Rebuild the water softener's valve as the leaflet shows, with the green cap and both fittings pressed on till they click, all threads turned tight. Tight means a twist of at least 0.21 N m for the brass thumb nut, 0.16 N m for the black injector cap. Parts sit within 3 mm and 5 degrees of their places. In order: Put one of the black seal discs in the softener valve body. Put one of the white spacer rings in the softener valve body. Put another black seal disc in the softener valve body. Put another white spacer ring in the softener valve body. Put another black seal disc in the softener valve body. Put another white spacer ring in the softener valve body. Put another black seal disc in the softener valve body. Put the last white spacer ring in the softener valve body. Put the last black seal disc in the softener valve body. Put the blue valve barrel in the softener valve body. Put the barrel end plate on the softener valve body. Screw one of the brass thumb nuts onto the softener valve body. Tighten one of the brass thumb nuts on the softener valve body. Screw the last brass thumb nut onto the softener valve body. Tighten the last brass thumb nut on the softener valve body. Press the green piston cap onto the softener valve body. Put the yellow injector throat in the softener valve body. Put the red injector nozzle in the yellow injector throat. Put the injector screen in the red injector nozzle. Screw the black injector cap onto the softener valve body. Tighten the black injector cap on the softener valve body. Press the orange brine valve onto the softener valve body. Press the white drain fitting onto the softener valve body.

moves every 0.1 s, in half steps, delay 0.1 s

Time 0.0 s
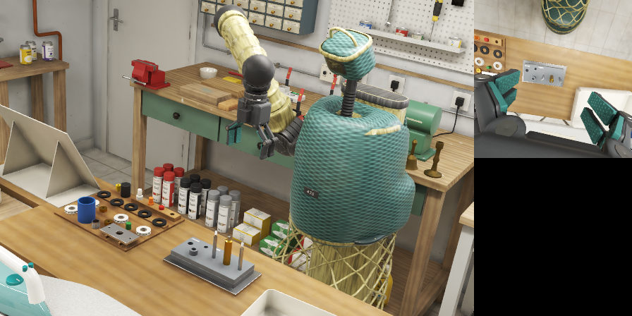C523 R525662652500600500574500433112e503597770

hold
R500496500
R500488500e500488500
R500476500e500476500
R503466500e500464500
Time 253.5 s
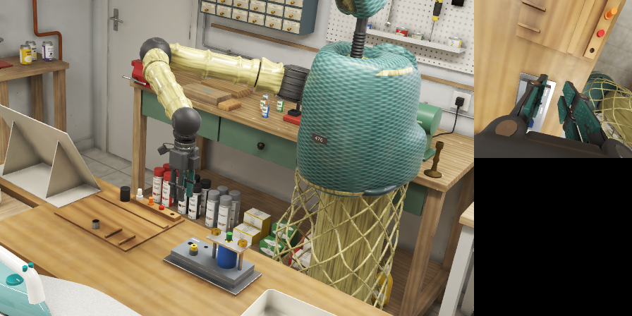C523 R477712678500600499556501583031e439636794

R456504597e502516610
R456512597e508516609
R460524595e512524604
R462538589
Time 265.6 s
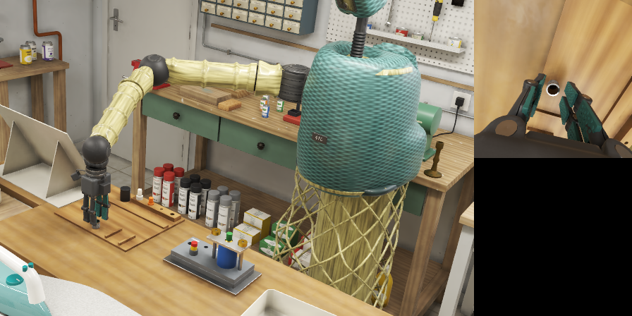C523 R409745687500600500555500583038e438653799

R503514500
R503508500
hold
hold
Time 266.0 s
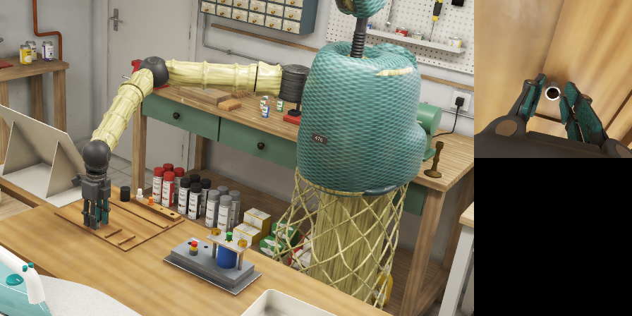C523 R409749687500600500555500583038e438655799

R500498500500500500480
hold
hold
hold
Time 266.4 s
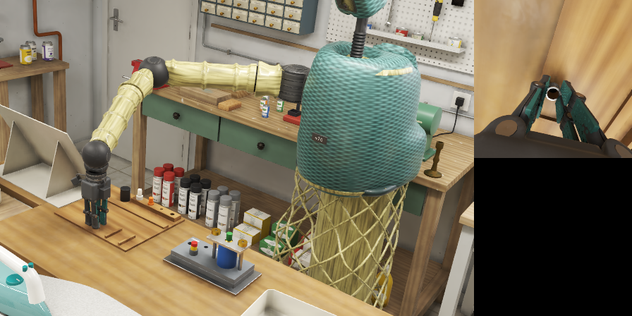C523 R409749688500600500555500583022e438655798

R501496498
R501482498500500500494
R503468500
R502464501
R500470500
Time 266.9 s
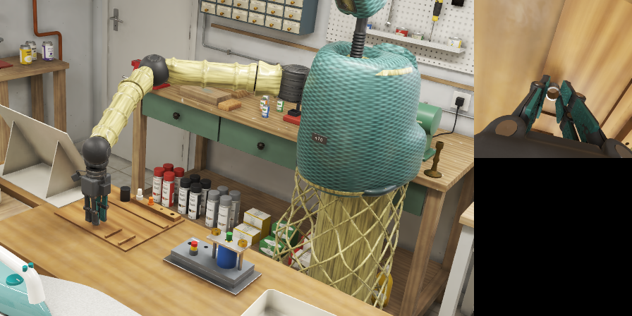C523 R409745688500600500555500583022e438653799

R500482500e499502504
Re500504503
hold
R501498498
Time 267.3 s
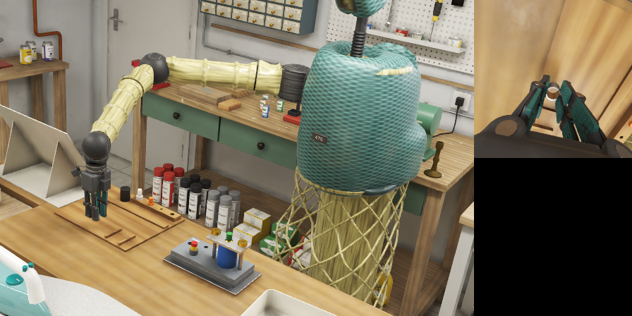C523 R409742688500600500555500583022e438652800

R501492498
R503474500
R501448498
R501422498e502470511
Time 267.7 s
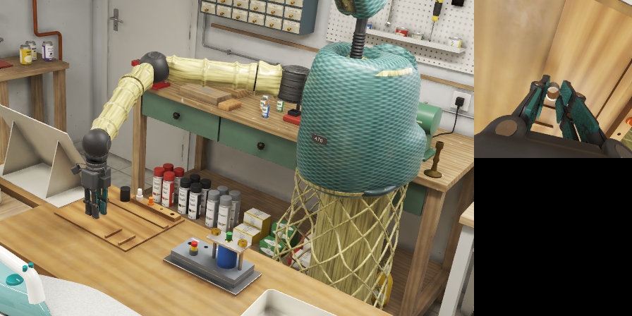C523 R409738687500600500555500583022e438650800

R510404497e502468511
R528402486e502466504
R550412473e503464492
R575434461e503472480
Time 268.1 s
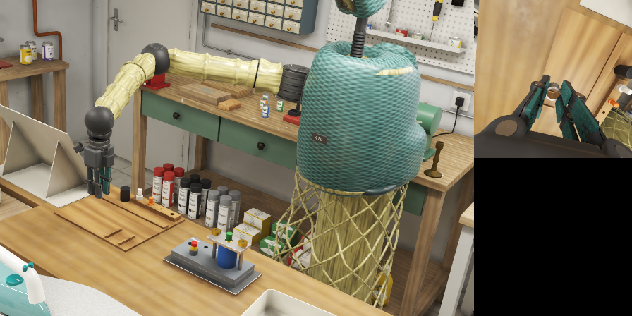C523 R412720687500600499555501583022e438643803

R589458455
R596480452
R600492450e503490460
R600498450e504494455
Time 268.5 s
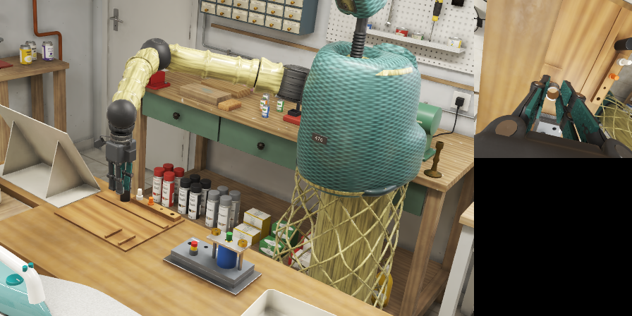C523 R432710676499600500555500583022e439637796

R600500450e505494446
R600498450e507494445
R600498450e508494443
R600500450498502499500e510494440
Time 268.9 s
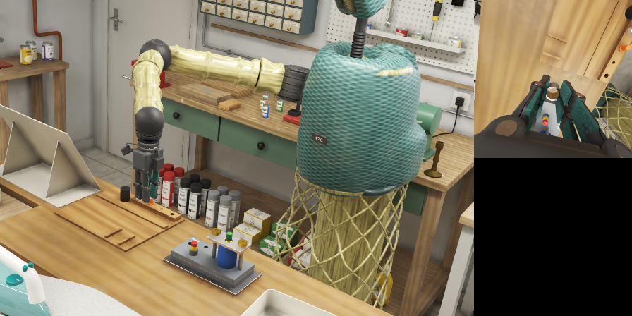C523 R454710666500600500555500583022e440636785

R600500450e513494437
R600502450e515496434
R597504451e519494429
R591508456e520498430
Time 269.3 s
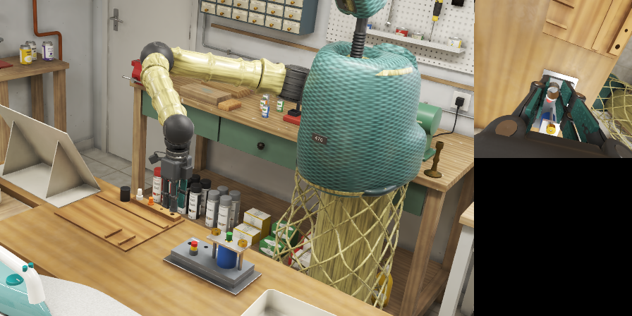C523 R476711655500600500556500583022e443635771

R580514460e517504440
R552534474e511516458
R526554489e504524478
R507564498e501534486
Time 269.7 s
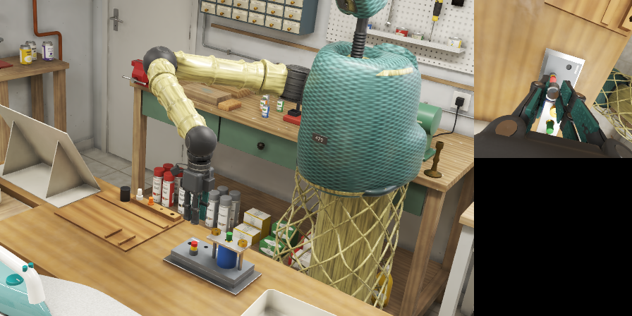C523 R491716648500600500556500583022e447635758

R500560500e499534492
R502550501
R502534501
R502518501
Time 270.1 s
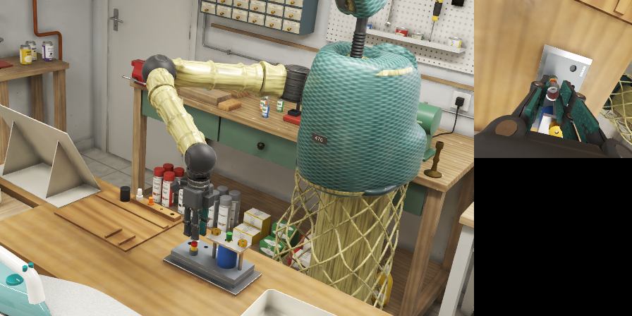C523 R491728648500600500556500583022e447642756

hold
hold
R500500500
R500502500
R500506500
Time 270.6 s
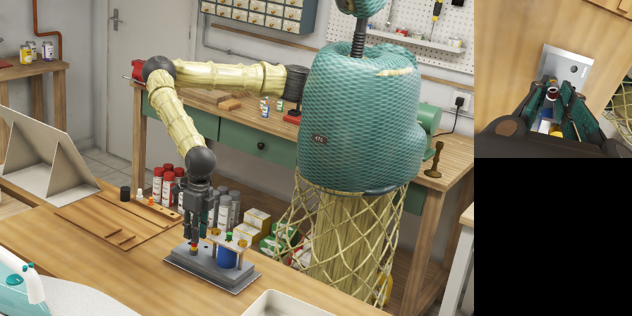C523 R491730648500600500556500583022e447643756

R500508500
R500510500
R500508500
hold
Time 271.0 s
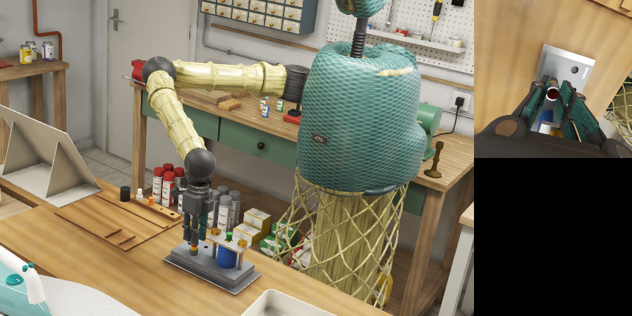C523 R491732648500600500556500583022e447643756

hold
R503500500
hold
R500500500
hold
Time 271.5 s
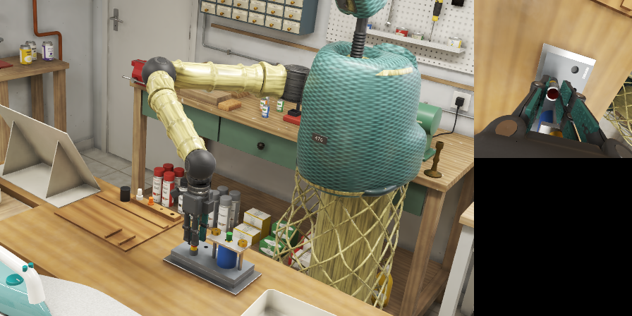C523 R491732648500600500556500583022e447644755

R500502500
hold
R503508500e499510502
R503514500e501512496
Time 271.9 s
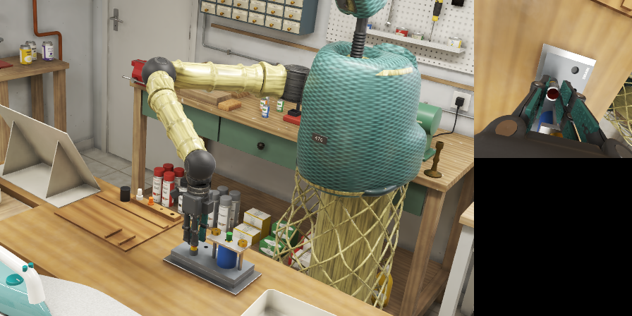C523 R491733648500600500556500583022e447644755

R500514500e501512496
hold
hold
hold
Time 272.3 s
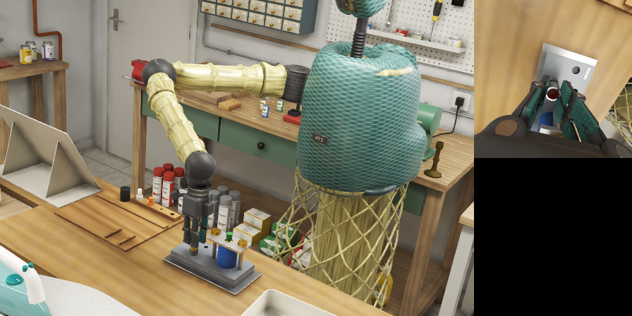C523 R491734648500600499556501583022e447645755

R500504500
R498502499
R498500499
R501500498
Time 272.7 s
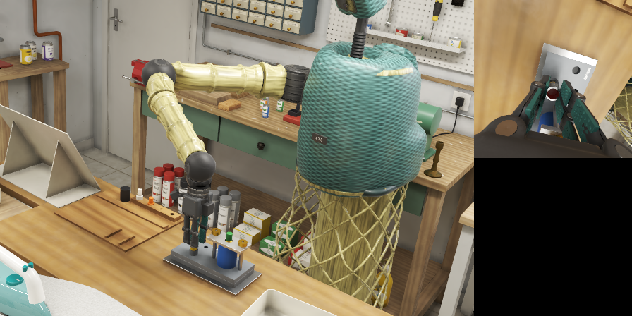C523 R491734647500600500556500583022e447645755

R503500500
R504500501
R503500502
hold
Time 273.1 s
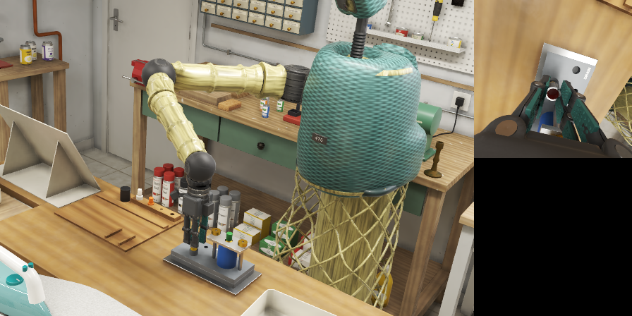C523 R491734647500600500556500583022e447645755

R500502503
hold
R498500503
R497500500
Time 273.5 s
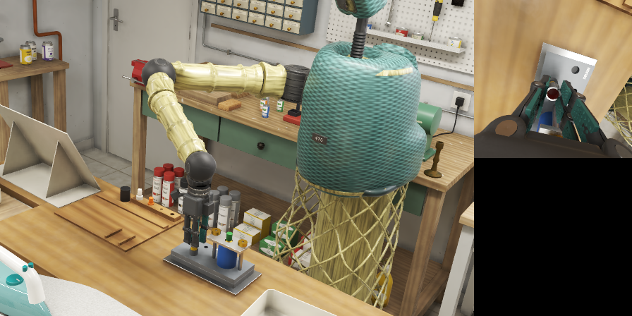C523 R491734648500600500556500583022e447645756

R497502498
R498502496
R501504498
R503508500
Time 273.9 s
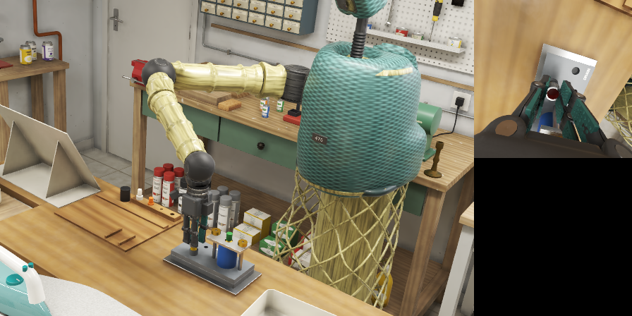C523 R491734648500600500556500583022e447645756

hold
hold
R503504500
R506502499
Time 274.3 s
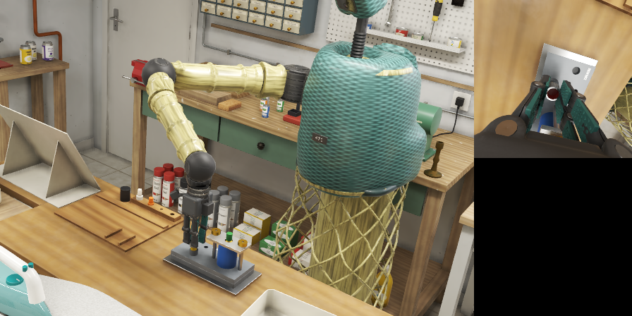C523 R491734648500600499556501583022e447645755

hold
R503502502
hold
R500502503
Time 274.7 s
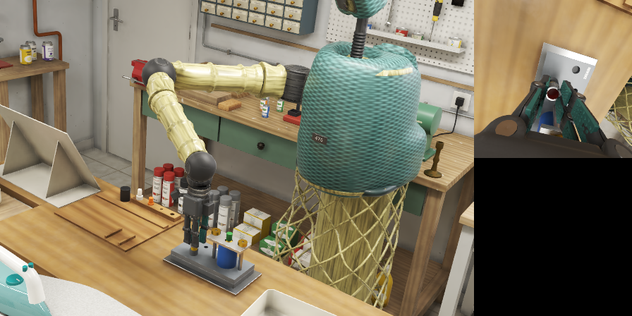C523 R491734648500600500556500583022e447644755

R500502503
R499502502
hold
R497502500
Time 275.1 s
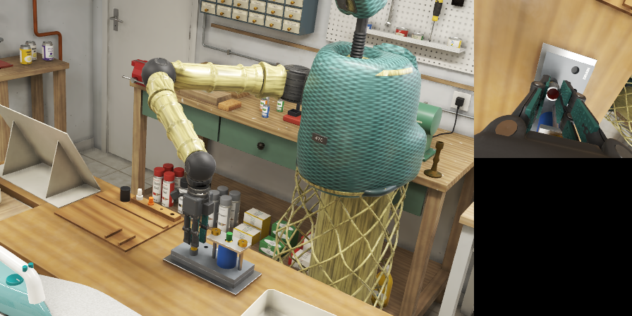C523 R491734648500600500556500583022e447644756

R497502498
hold
R500502497
R501502496
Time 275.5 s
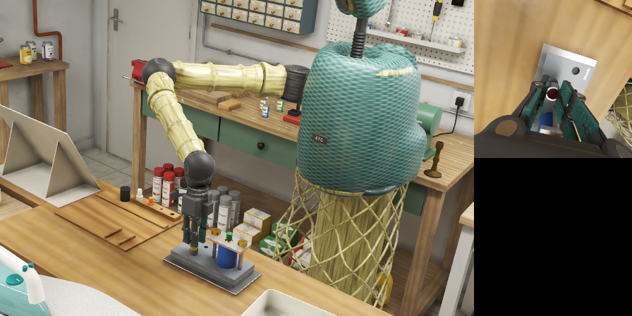C523 R491734648500600500556500583022e447644756

hold
R502502497
R504502498
R504502501
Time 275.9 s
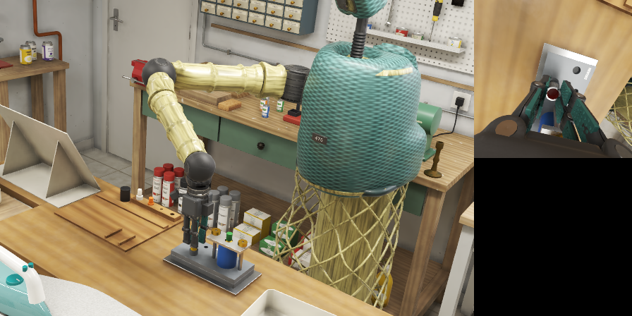C523 R491734647500600500556500583022e447644755

R503504502
R500508503e499508502
Re498514503
R499508502
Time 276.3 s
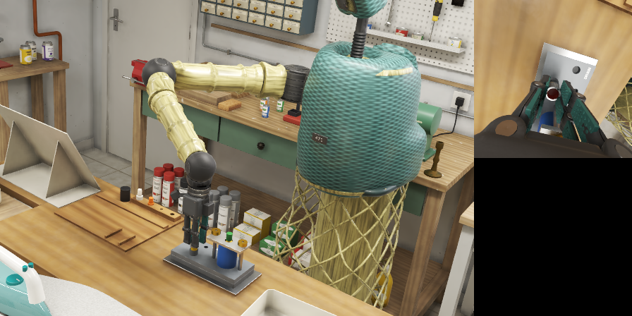C523 R491734647500600499556501583022e447645755

hold
hold
R500506503
R500502503
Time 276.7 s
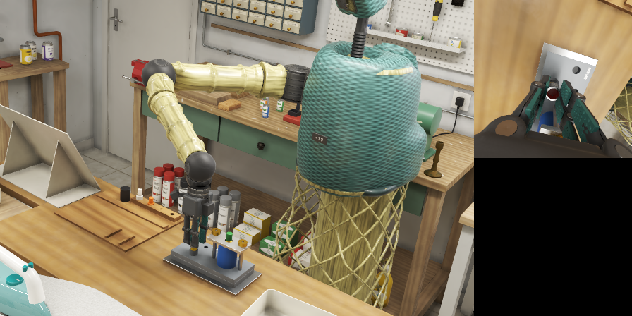C523 R491734648500600499556501583022e447646756

hold
hold
R500502500
hold
hold
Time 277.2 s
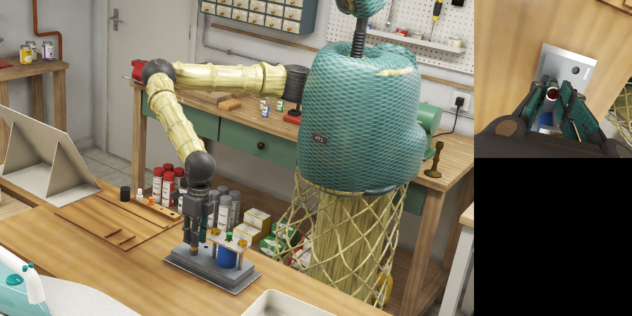C523 R491734648500600499556500583022e447645756

R498502499
hold
R501502498
hold
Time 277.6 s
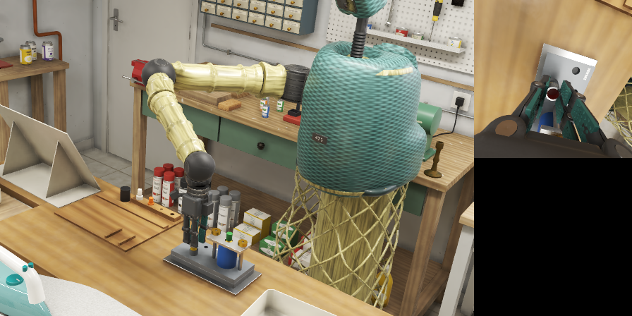C523 R491734648500600500556500583022e447645756

hold
R503502500
hold
R503502500
hold
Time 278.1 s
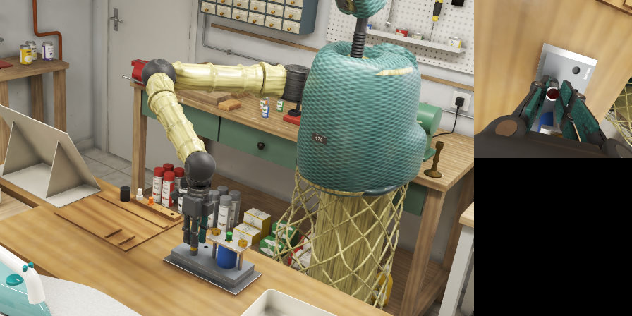C523 R491734648500600500556500583022e447645755

hold
R503502502
hold
hold
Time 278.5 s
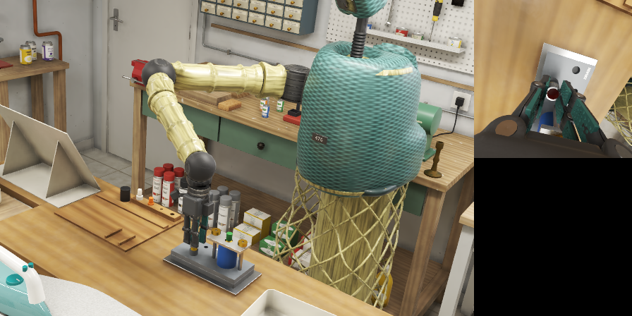C523 R491734648500600500556500583022e447645755

R502502501
hold
R500506500
R498508499
hold
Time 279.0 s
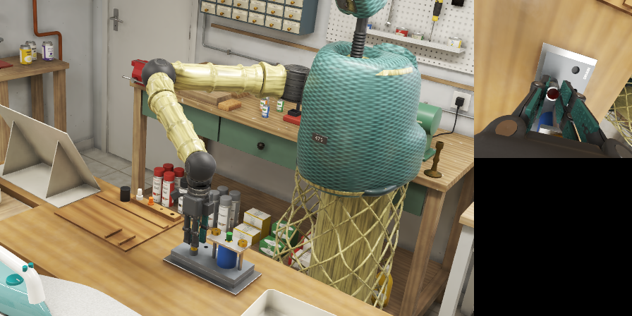C523 R491734648500600499556501583022e447645756

R500508500
hold
hold
R497506500
R496502499
